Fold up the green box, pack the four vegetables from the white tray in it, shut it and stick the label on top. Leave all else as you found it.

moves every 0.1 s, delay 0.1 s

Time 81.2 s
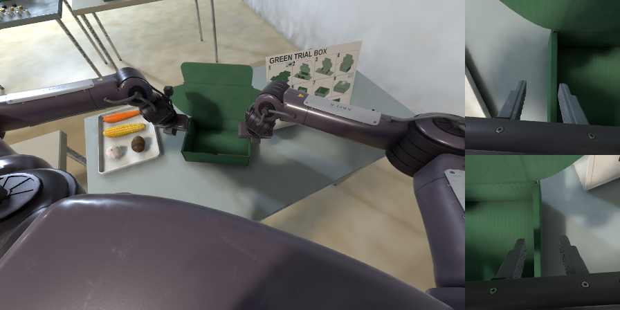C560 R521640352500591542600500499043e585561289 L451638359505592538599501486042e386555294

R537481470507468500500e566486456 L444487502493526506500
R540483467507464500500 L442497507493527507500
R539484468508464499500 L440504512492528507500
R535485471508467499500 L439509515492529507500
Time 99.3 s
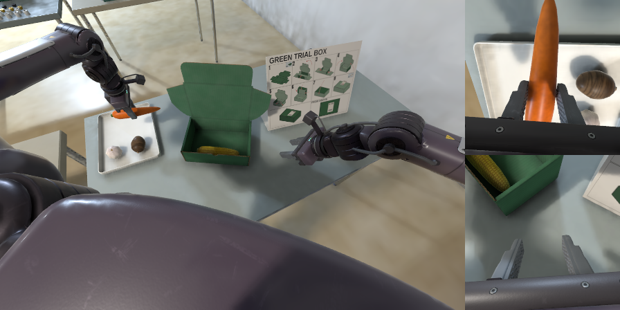C560 R548626330462582543565490575050e627552248 L400633375491599513528515405036e388548297

L557496467497507499500e503495504
L557496467497508499500
L557497469497508499500
L558498474497508499500
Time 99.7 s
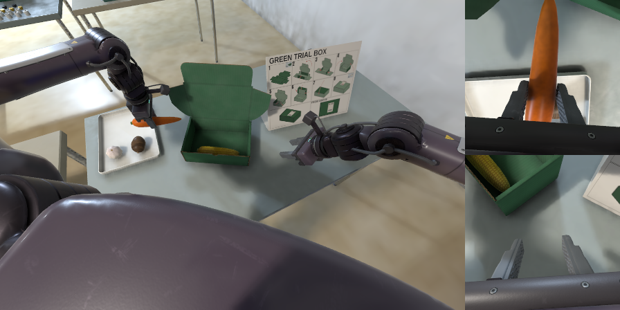C560 R548626330462582543565490575050e627552249 L428631361494599511516512402036e387547297

L561500483496508499500
L562502491496508500500e536487539
L563502497497507500500e542480539
L563502499498507499500e548480536
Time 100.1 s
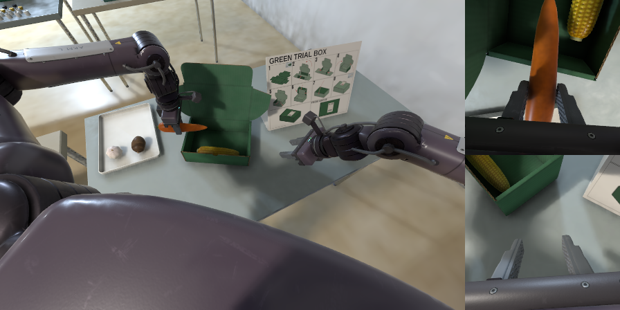C560 R548627330462582543565490575050e627552249 L454631355495600507504507400036e397544309

L560502499498507499500e549485531
L555501499498506499500e549491526
L541501499499505499500
L526500499
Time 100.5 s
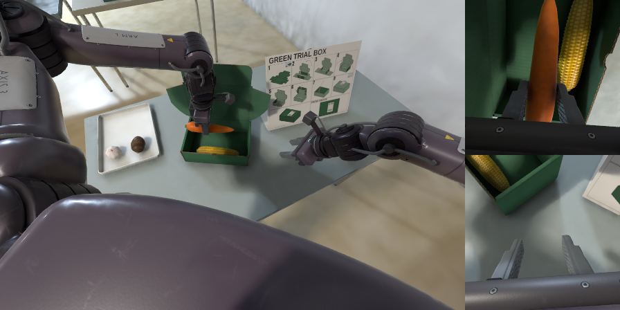C560 R548626330462582543565490575050e626552249 L479632355496600504494504400036e417537322

L511499499500501500500
hold
L499499499
hold
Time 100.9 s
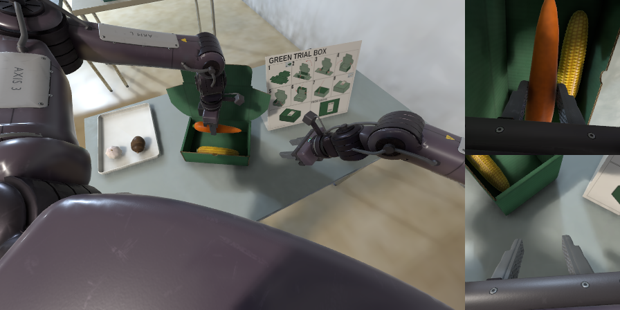C560 R548626330462582543565490575050e626552248 L484633356496600504493504400036e423537325

L500500499
L499505499
L499511499
L499522499
L499531499
